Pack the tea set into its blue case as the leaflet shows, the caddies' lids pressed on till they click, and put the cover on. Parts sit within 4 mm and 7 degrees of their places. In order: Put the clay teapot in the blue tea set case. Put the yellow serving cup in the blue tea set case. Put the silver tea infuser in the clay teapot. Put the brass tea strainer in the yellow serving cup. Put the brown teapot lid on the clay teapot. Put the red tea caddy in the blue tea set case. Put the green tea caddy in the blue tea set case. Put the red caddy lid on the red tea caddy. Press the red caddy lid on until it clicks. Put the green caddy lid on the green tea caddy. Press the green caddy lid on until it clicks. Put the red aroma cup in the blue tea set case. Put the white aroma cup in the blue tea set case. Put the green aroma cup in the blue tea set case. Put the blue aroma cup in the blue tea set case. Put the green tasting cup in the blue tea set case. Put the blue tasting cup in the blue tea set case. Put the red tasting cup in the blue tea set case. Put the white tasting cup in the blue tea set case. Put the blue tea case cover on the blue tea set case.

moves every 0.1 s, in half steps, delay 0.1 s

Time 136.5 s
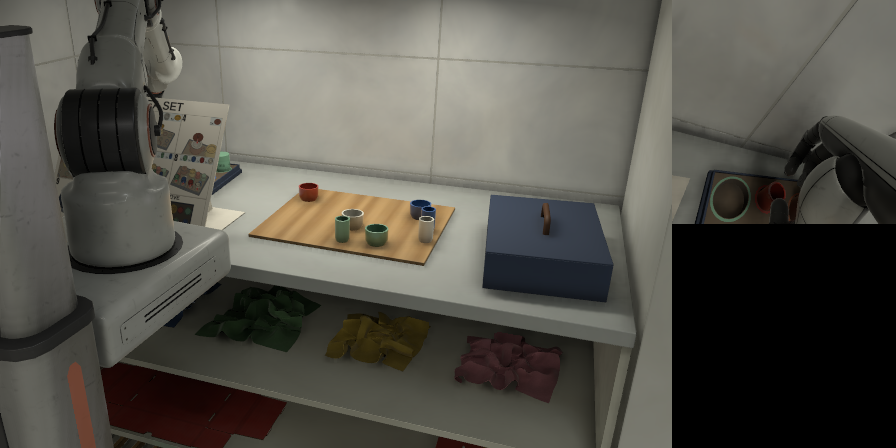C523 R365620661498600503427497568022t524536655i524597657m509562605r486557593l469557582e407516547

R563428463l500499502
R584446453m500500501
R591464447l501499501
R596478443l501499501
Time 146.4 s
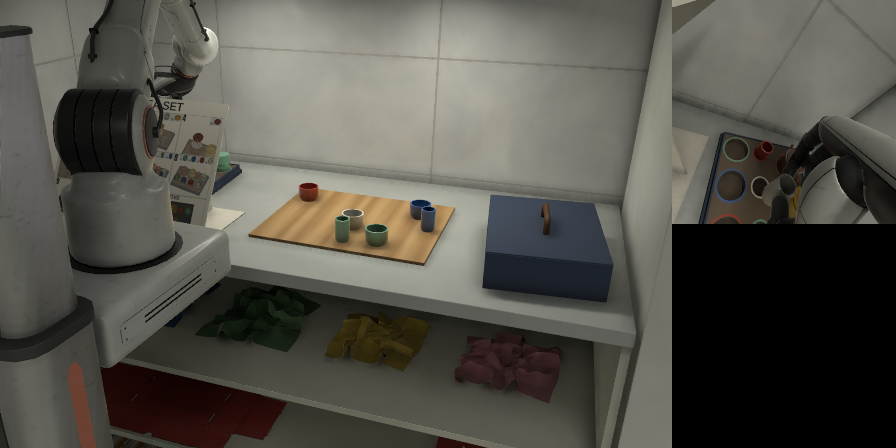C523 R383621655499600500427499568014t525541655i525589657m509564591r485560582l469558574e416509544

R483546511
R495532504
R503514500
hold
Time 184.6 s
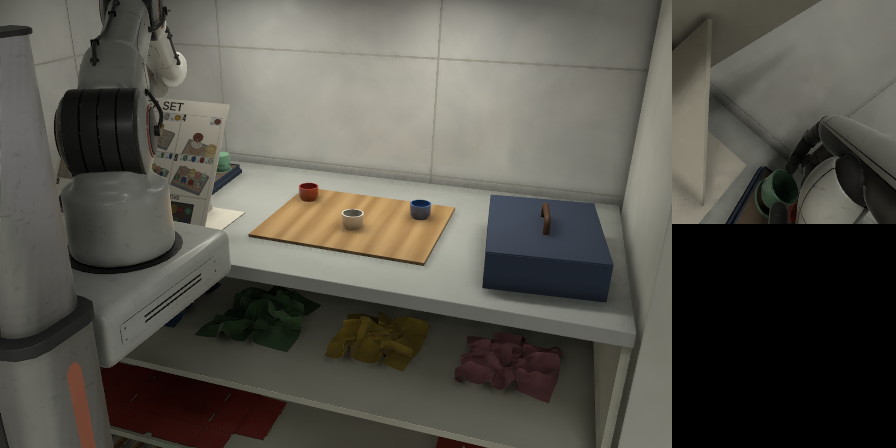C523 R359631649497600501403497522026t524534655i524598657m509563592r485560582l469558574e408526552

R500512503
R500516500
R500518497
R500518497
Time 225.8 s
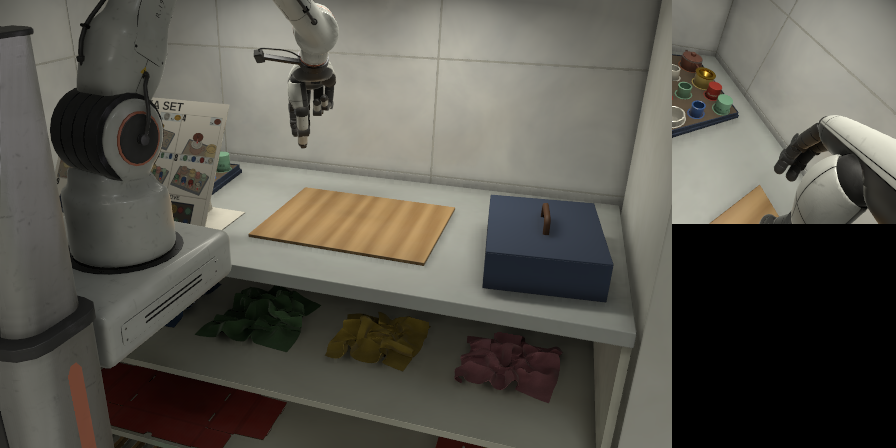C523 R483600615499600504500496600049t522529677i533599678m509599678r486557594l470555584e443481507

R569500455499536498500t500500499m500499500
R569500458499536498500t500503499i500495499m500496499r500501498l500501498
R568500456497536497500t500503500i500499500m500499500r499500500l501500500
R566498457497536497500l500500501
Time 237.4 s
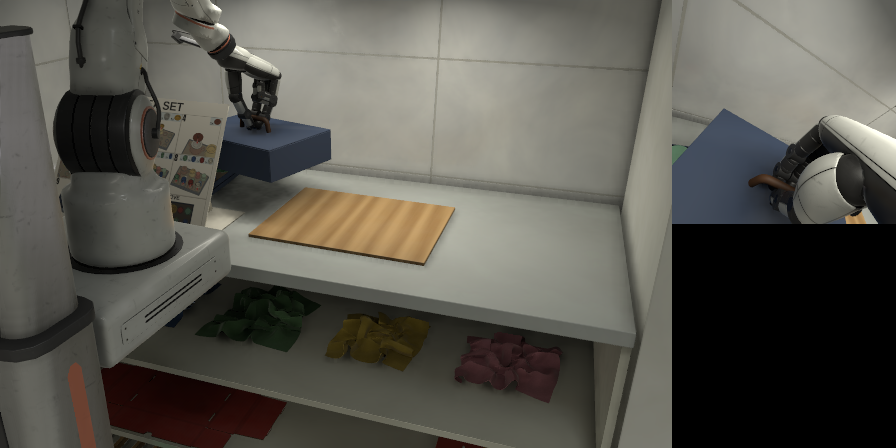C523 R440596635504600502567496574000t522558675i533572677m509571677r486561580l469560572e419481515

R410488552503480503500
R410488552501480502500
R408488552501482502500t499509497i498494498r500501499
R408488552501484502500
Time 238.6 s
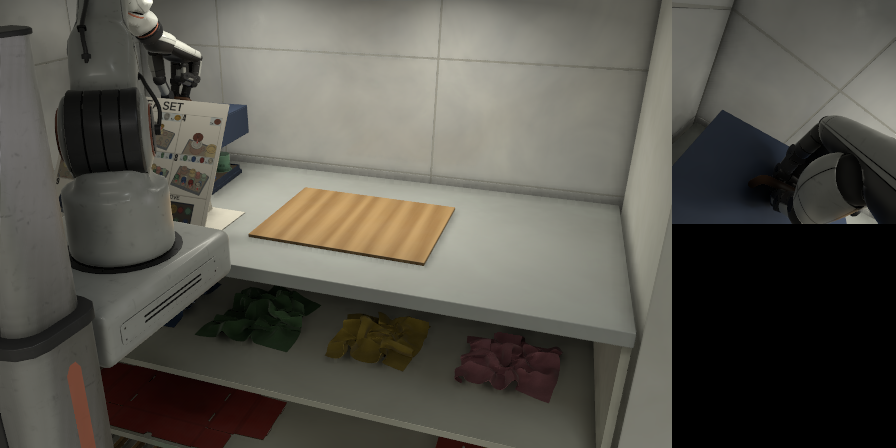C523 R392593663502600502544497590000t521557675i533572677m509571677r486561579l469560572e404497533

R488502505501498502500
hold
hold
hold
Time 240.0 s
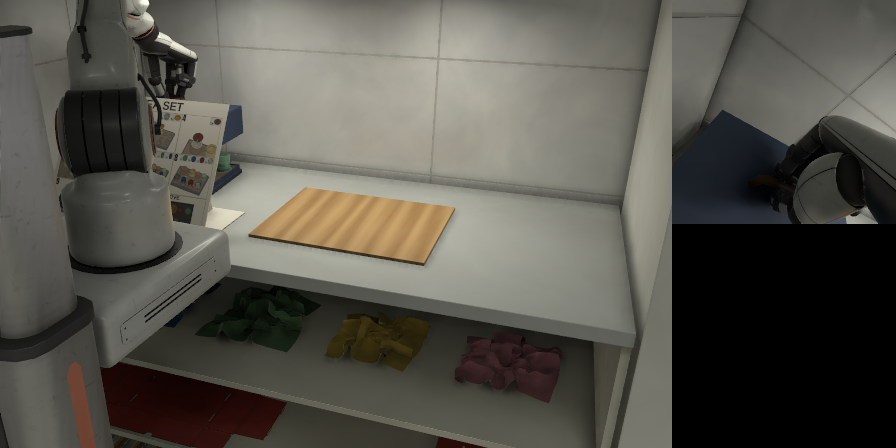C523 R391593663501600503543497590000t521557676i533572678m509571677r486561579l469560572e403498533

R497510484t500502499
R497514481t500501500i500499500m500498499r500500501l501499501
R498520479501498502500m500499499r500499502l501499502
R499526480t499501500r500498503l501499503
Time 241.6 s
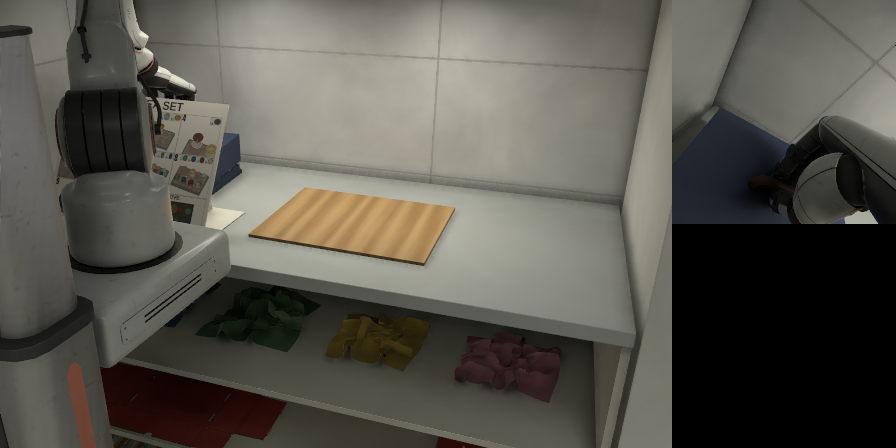C523 R389612658501600503542497591000t521555676i533573677m509572678r486558588l470556579e402499534

hold
R503498497
R503498497497502500500i499500500
R502498496
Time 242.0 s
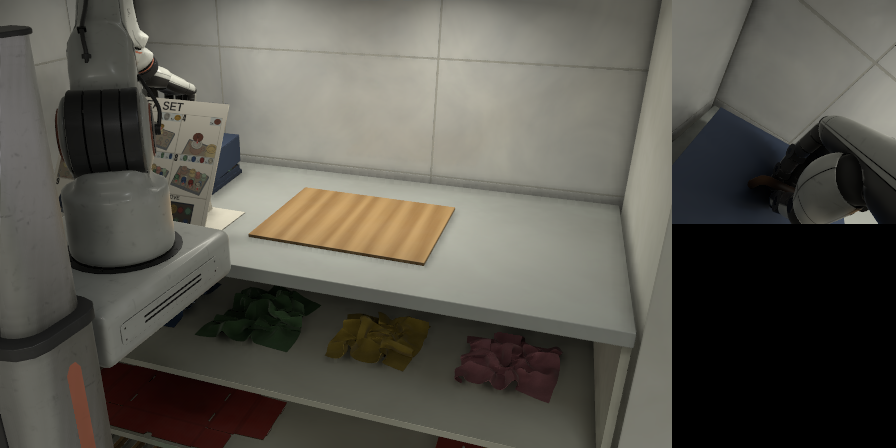C523 R390612658501600502543498590000t521555676i533573677m509572678r486558588l470556580e402500535

R500498497
R500498497499500498500
R500496497497502500500i501500500
R500496497
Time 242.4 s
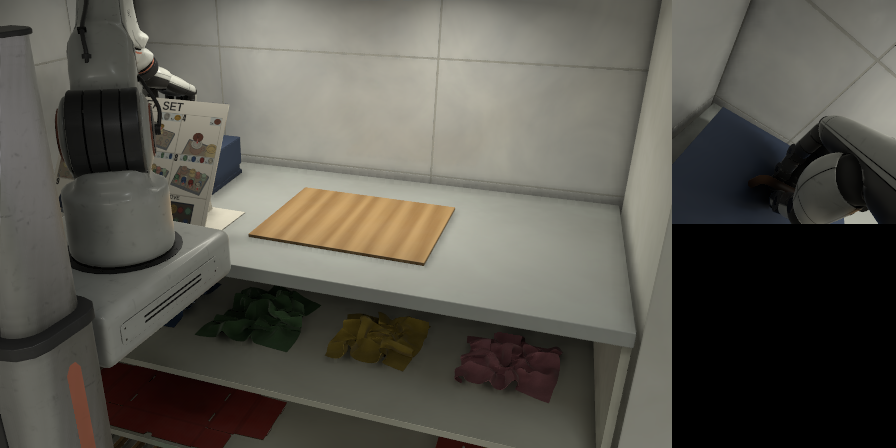C523 R389612658501600501544499590000t521555676i533573677m509572678r486558588l470556580e402501535

R503498497
R503502497
hold
R500500497
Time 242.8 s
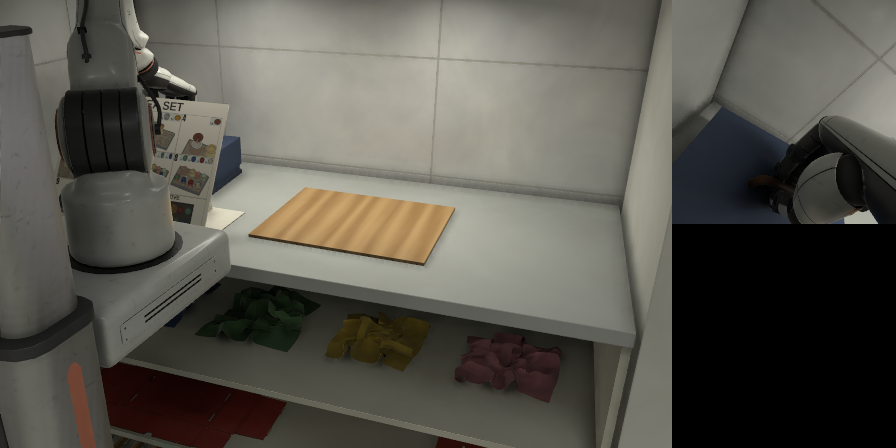C523 R390613658501600500544499590000t521555676i534574677m509572678r486558588l470556580e402501536

R500500497
R500502497
R500502497
R500504497
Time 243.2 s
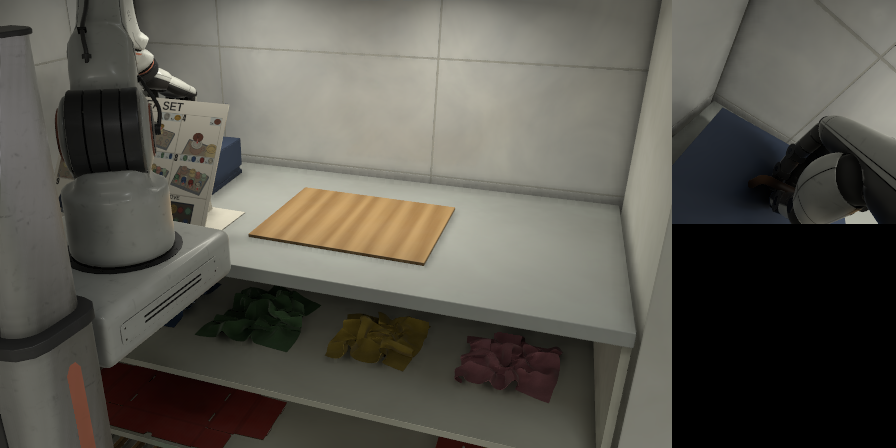C523 R390614658501600501544499590000t521555676i534574677m509572678r486558588l470556580e402501536

R500506497
R502508496
R502510496
R503510497
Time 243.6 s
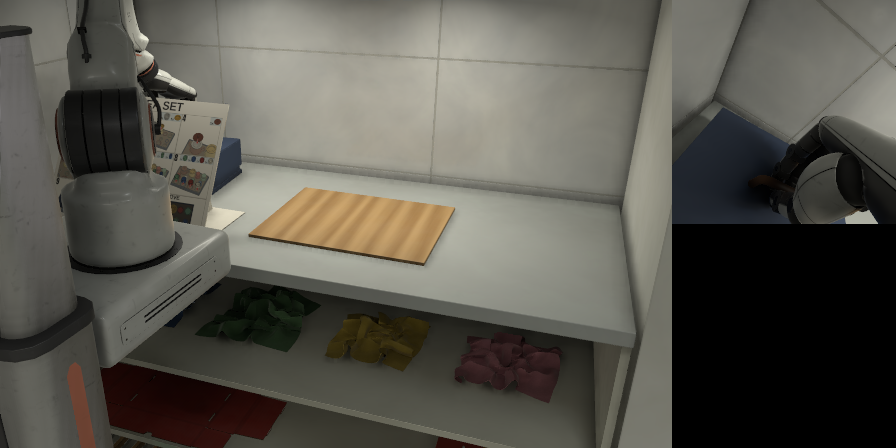C523 R389614658501600501544499590000t521556676i534574678m509572678r486558588l470556580e402501536

R503508497499500498500
hold
hold
hold
R502496496
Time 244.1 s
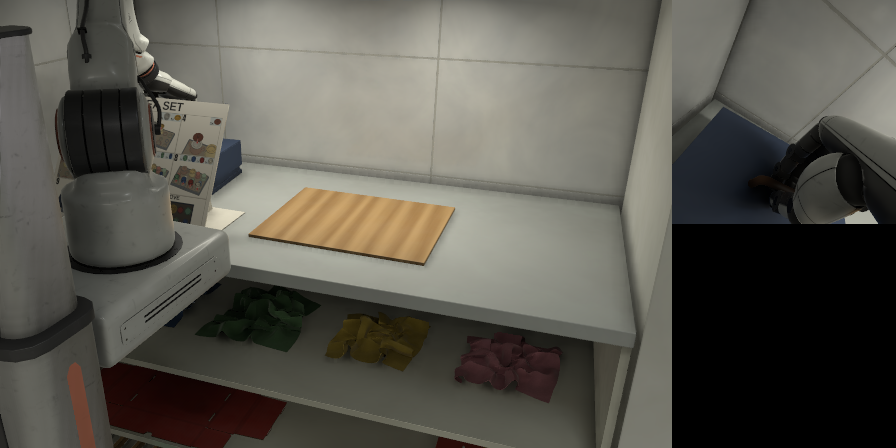C523 R390615658501600500544499590000t521555676i534574678m509572678r486558588l470556580e402502537

R502490496
R500486497
R500482497502498499500t501500500
R500484497
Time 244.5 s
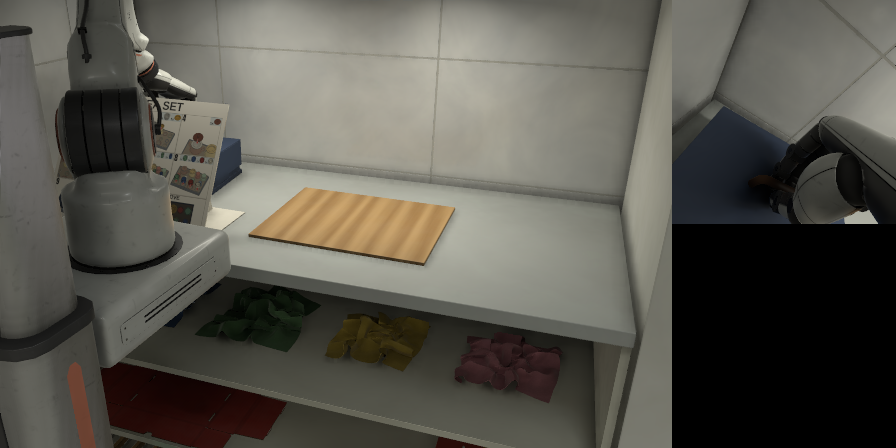C523 R390613657502600500543499590000t522555676i534574678m509572678r486558588l470556580e402501536

R500490497500498500500
Rt500501500m500500499
hold
hold
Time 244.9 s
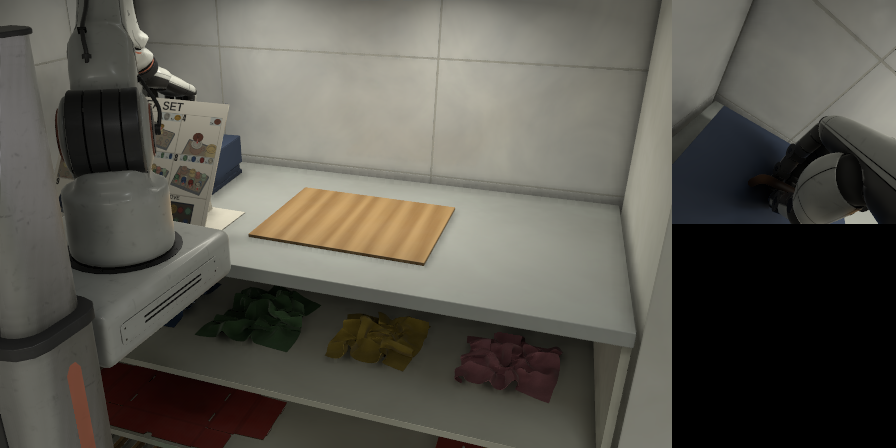C523 R390613657502600500542499591000t522556676i534574678m509572677r486558588l470556580e402501536

hold
R500494497498500501500
hold
R502496496498500501500
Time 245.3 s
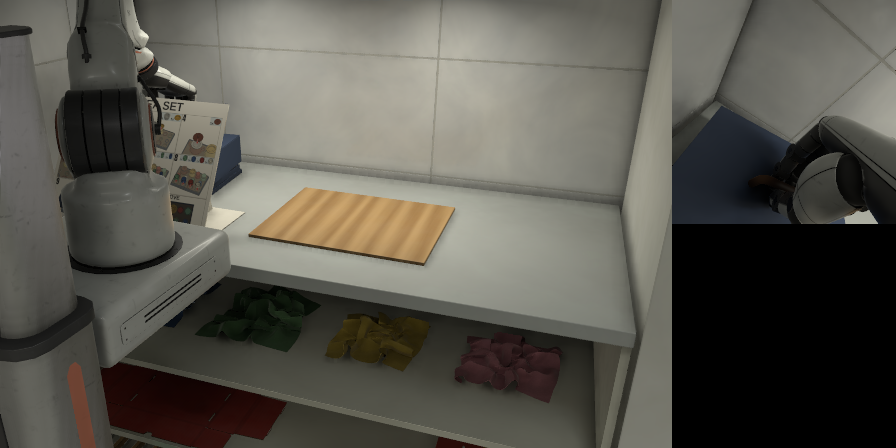C523 R389613657501600499542500591000t522556676i534574678m509573677r486558588l470556580e402501536

R502498496
hold
R502498499
R502500499
R500502497
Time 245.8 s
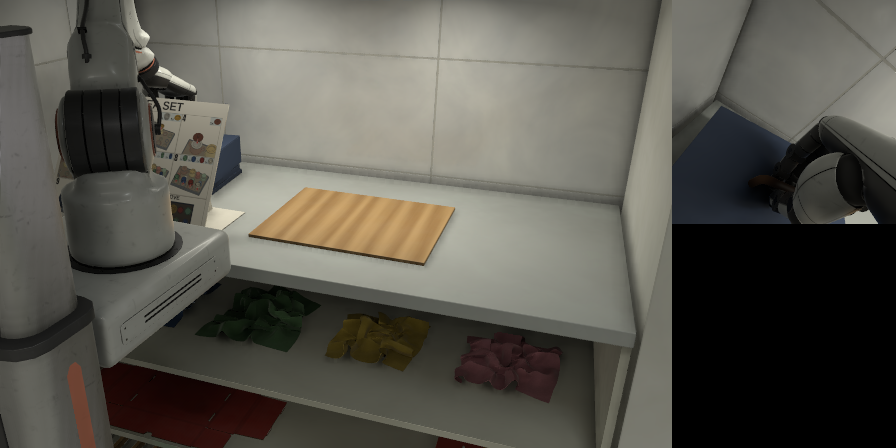C523 R389613657501600499542501591000t522556676i534574678m509573677r486558588l470556580e402501536

hold
R502502496
R502504496
R502506496
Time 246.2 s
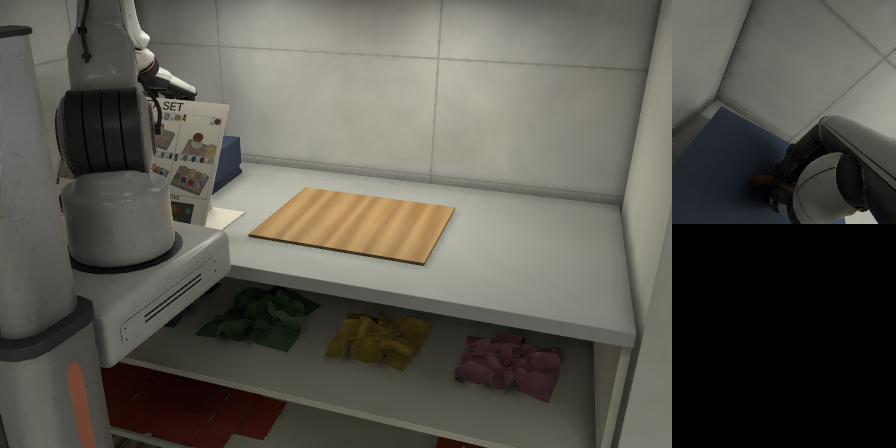C523 R389614657501600499542501591000t522556676i534574678m509573677r486558588l470556580e402501536

R500508497
R500508497
R502508496
hold
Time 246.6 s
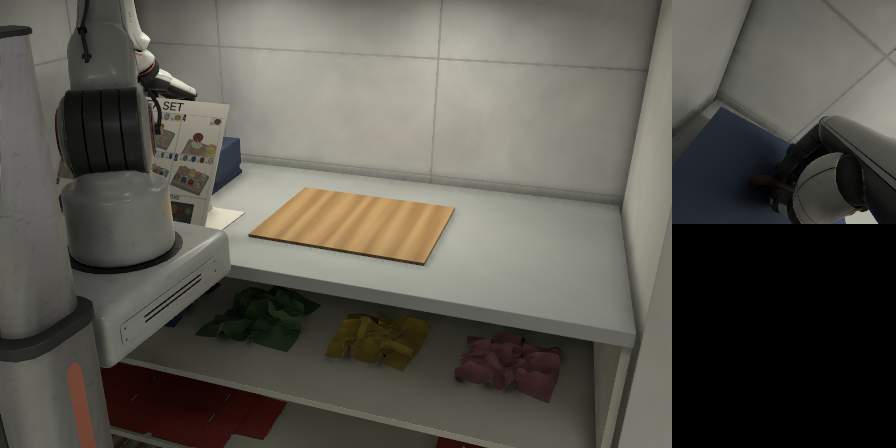C523 R389615657500600499542501591000t522556676i534574677m509573678r486558588l470556580e402502536

hold
hold
hold
R500496497
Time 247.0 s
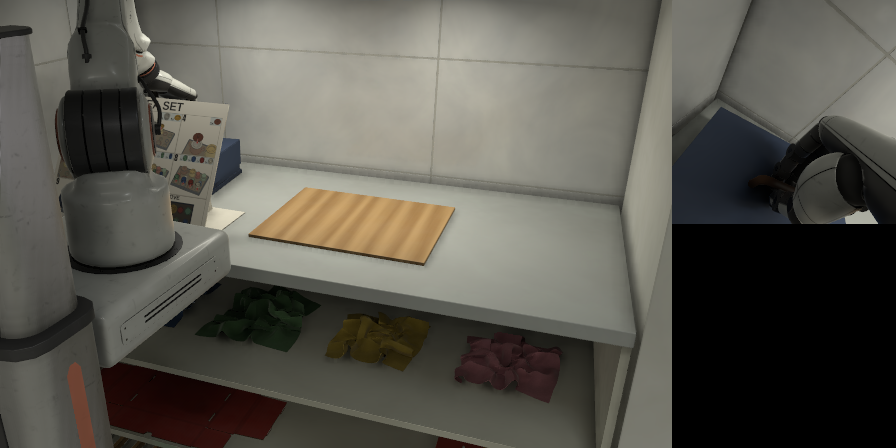C523 R389615657500600499542501591000t522556676i534574678m509574678r486558588l470556580e402502537

R500492497
R500490497
R500490497
hold
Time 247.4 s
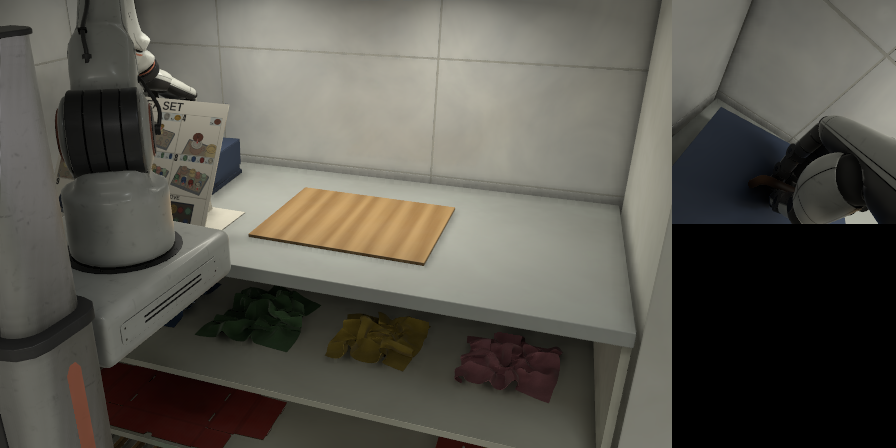C523 R389614657501600499542501591000t522556676i534574677m509573678r486558588l470556580e402501536

hold
Rm500499500
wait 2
R503494497
R503490497
R502490499
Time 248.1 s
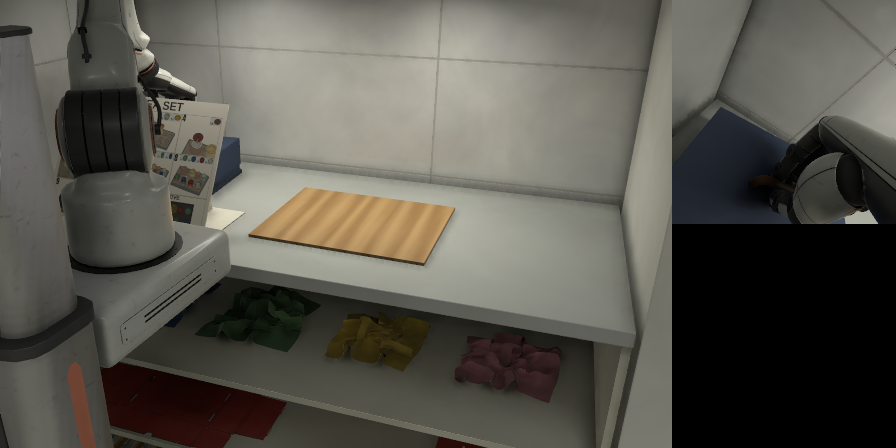C523 R390613657501600499542501591000t522556676i534574678m509573678r486558588l470556580e402501536

R500490497500502500500
R500492497500504500500
R502492499500504500500
hold
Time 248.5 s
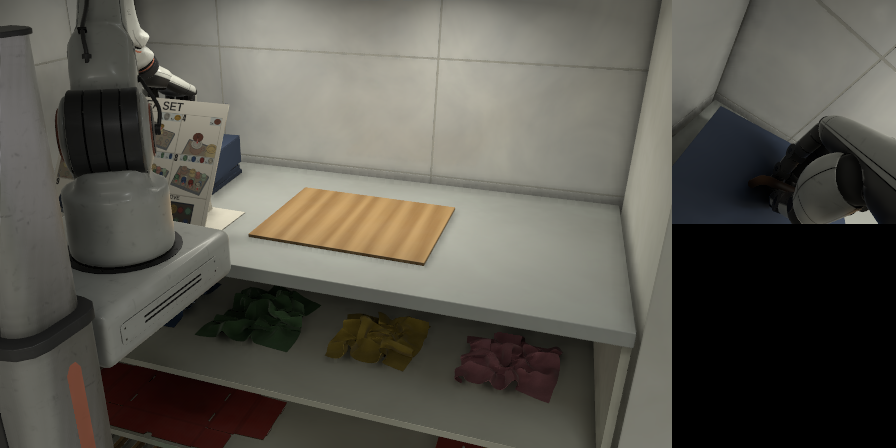C523 R390612657501600499544501590000t522556676i534574678m509573678r486558588l470556580e402501536

R500496497500502500500
hold
hold
hold
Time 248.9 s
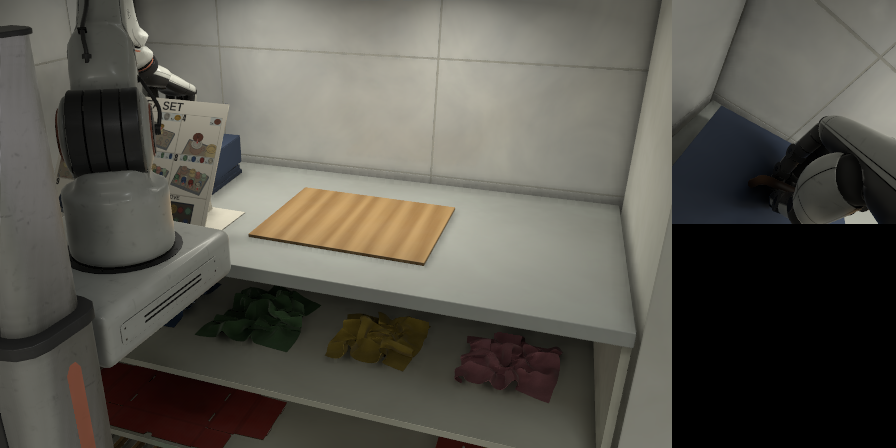C523 R389612657501600498545501589000t522556676i534574678m509573678r486558588l470556580e402501536

hold
R500498497497500500500
hold
R500496497497500500500
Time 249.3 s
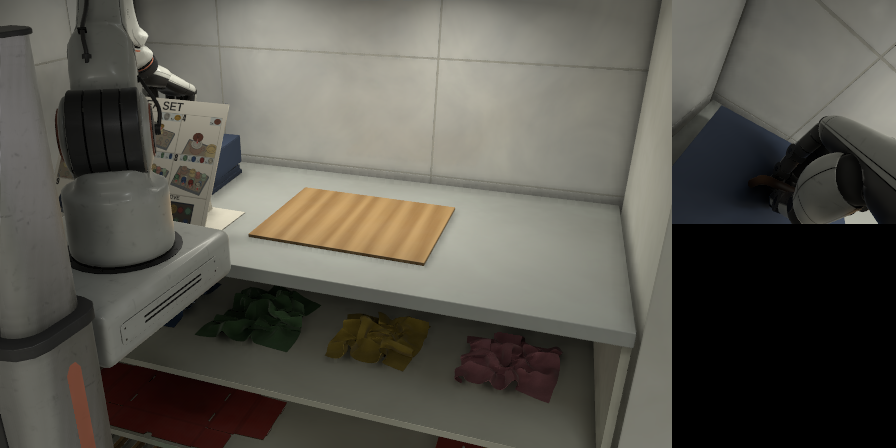C523 R389613657501600497545502589000t522556676i534574678m509573678r486558588l470556580e402502537

hold
hold
hold
R502496496
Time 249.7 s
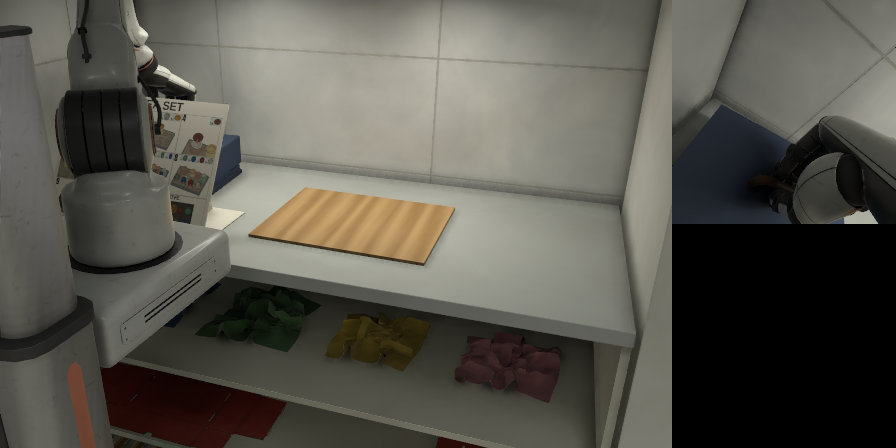C523 R389613657501600496545503589000t522556676i534574678m509573678r486558588l470556580e402502537

R500496494
hold
R502496496
R502498496
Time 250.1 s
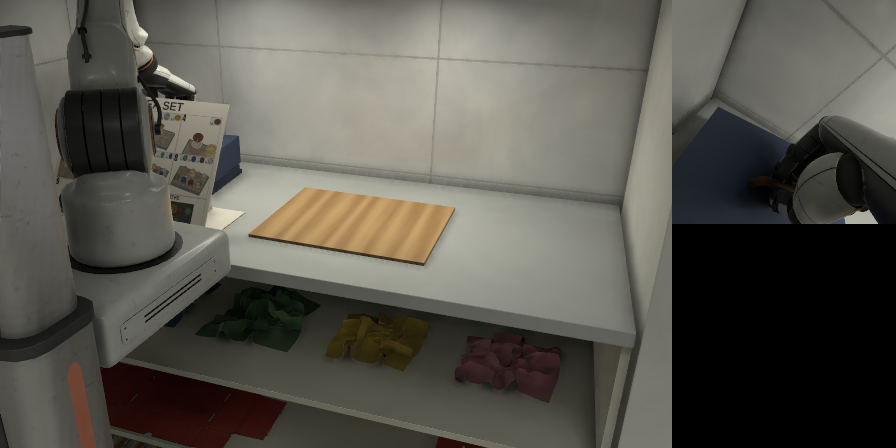C523 R389613657501600496545503589000t522555676i534574678m509573678r486558588l470556580e402502536

hold
R502500499
hold
R500500497
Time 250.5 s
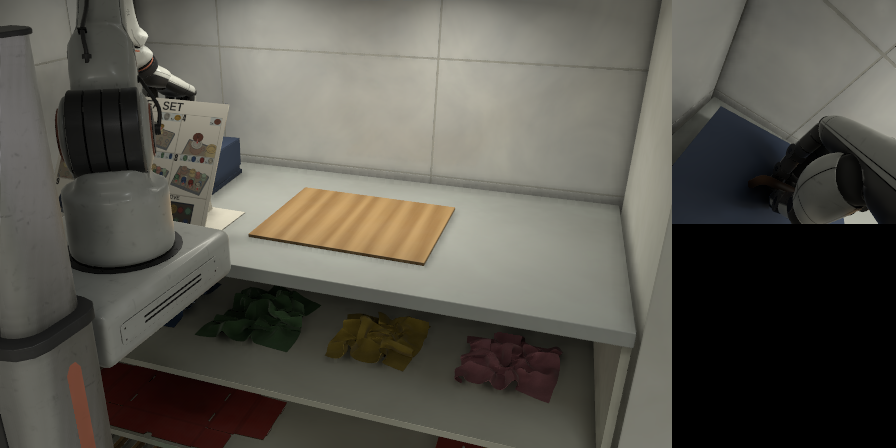C523 R389613657501600496545503589000t522555676i534574677m509573678r486558588l470556580e402502537

R500500497
R500502497
R500504497
R502506496
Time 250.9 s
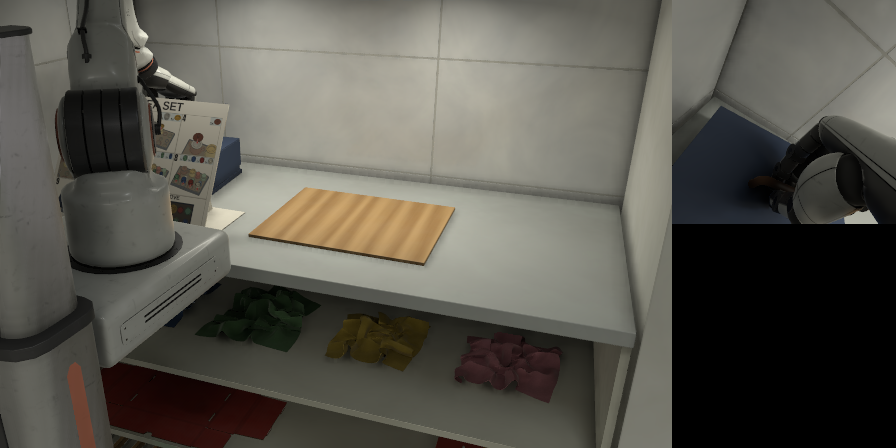C523 R389614657501600496545503589000t522555676i534573677m509572678r486558588l470556580e402502537

R502508496
R502502499
R502498499
hold
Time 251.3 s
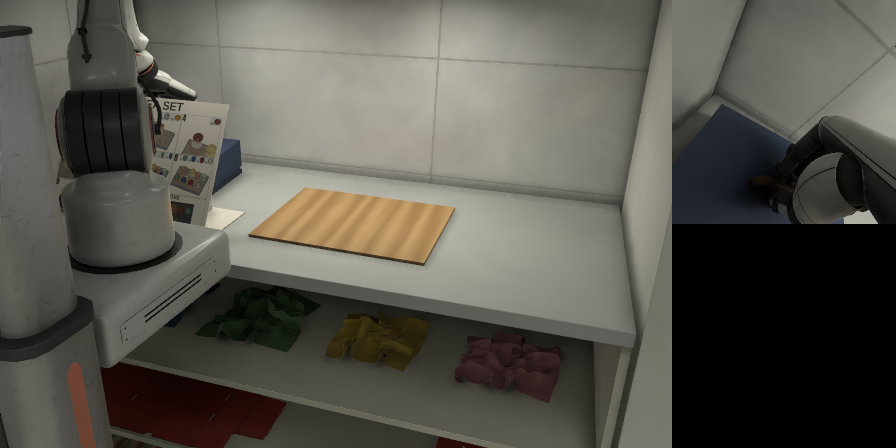C523 R389616657501600496545503589000t522555676i534574677m509573678r486558588l470556580e401503537

hold
R500498497
R502500499
hold
R503500500
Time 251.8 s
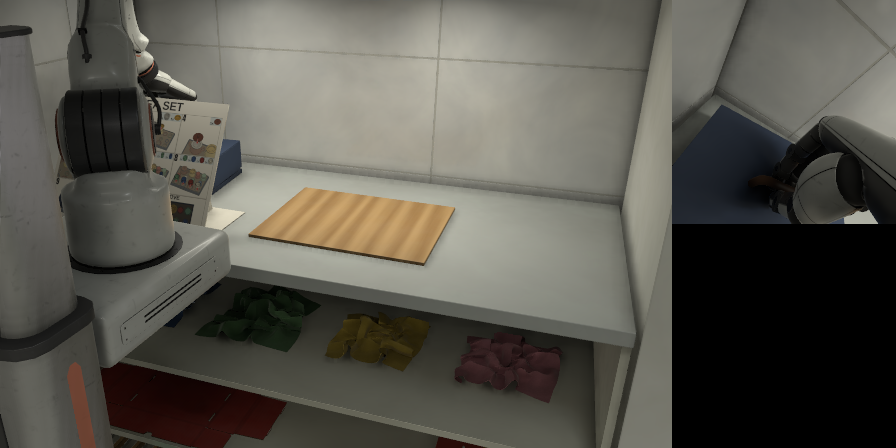C523 R389616657501600496545503589000t522555676i534574677m509573678r486558588l470556580e401503538

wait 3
R500496497
R500498497
hold
Rt500499500i500501500m500501500
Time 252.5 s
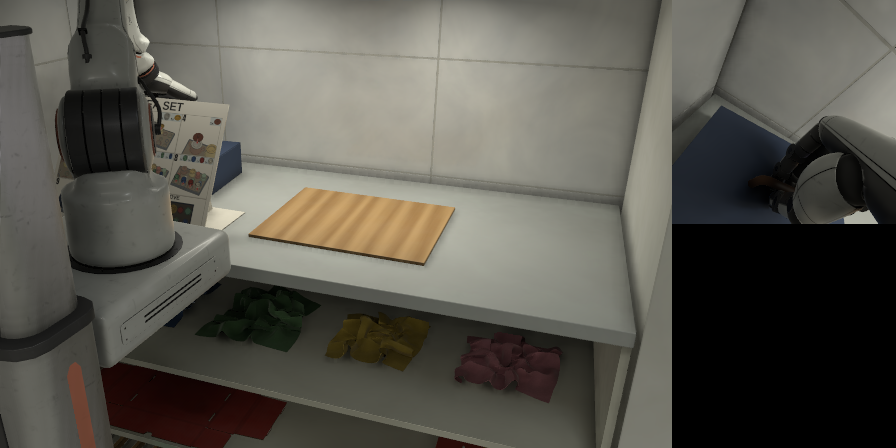C523 R390617657501600496545503589000t522555676i534574677m509573678r486558588l470556580e401504538

Rt500498500i500502500m500502500
Rt500497500i500503500m500503500
Rt500497500i500503500m500503500
Rt500494500i500508500m500510500r500499502l500500502
Rt500490500i500512500m500514500r500500503
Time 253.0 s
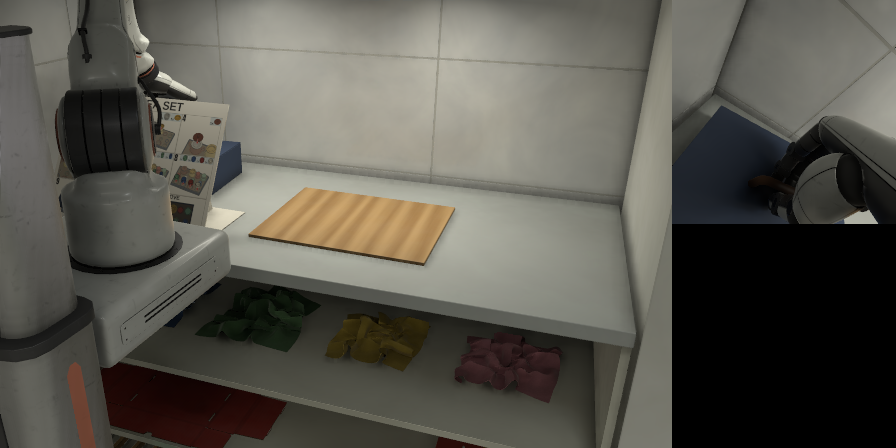C523 R389617657501600496545503589010t522549676i534581677m509581678r486558589l470556581e401504538

Rt500492500r500500503l500500502
Rt500496500i500506501r500500503l500500502
R500496497i500503501m500502500l500500502
R500490497t500494501i500508501m500506500r500499502
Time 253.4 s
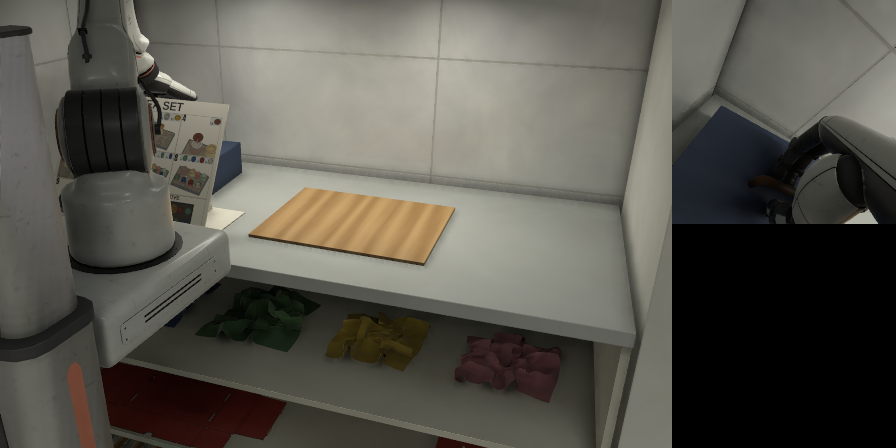C523 R389616657501600496545503589025t522543676i534589678m509590678r486558593l469556583e401504538

R502482496t500497500i500504500m500503500l501499502
R502470496t500494500i500506500m500506500
R502458496t500498500i500501500m500501500
R499442496t500493500i500506500m500506500
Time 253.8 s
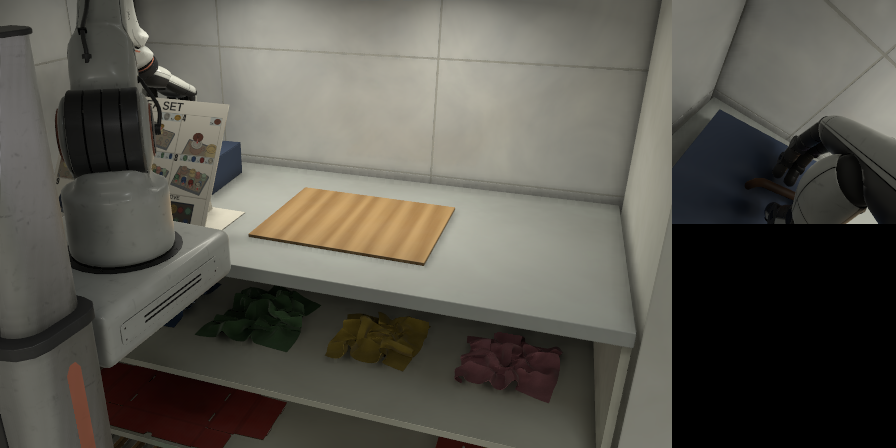C523 R390609657501600496545503589037t521537676i534596678m509595678r486557594l470555585e402501536

R499434493t500498500i500502500m500502500
R498430486t500493500i500507500m500507500
R496432480t500498500i500502500m500502500
R495440478t500493500i500507500m500507500
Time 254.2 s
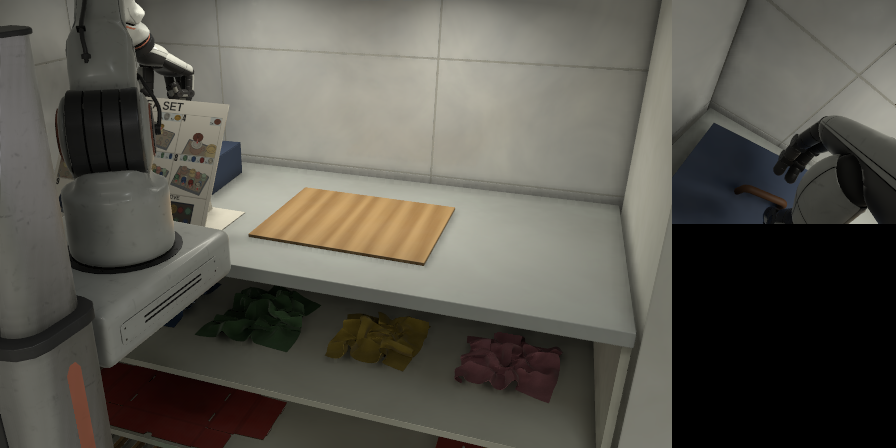C523 R389596655501600497545502589048t521532676i534601678m509601678r486557594l470555585e403495531

R495454478t500490500i500510500m500510500
R497468481t500490500i500510500m500510500
R498480486
hold
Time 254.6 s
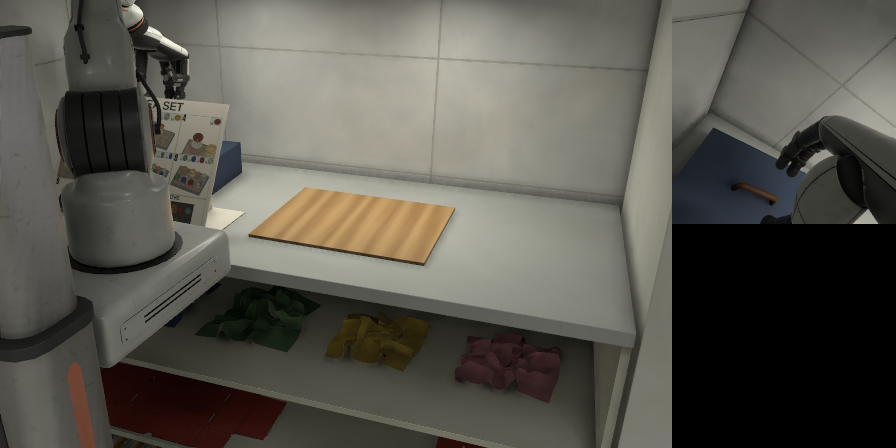C523 R388589651501600497545503589069t521522676i534612678m509612678r486557594l470555585e403491526

R502496496
hold
hold
hold
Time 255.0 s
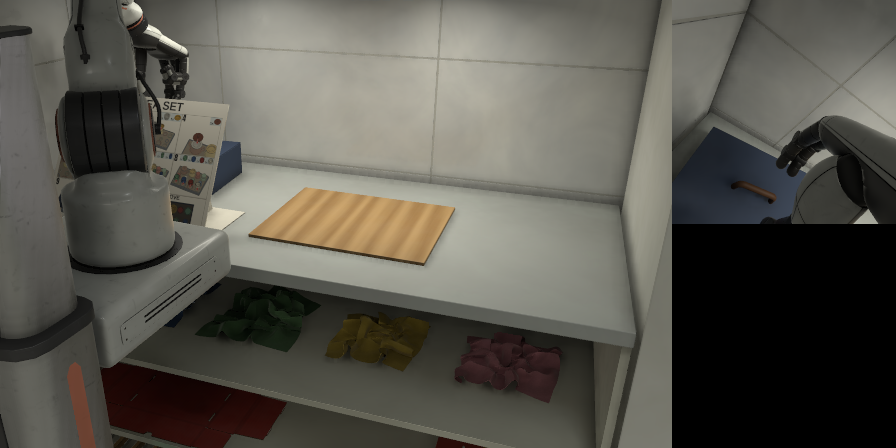C523 R388589651501600496545503589069t521521676i534612678m509612678r486557594l470555585e403491526

hold
hold
hold
hold
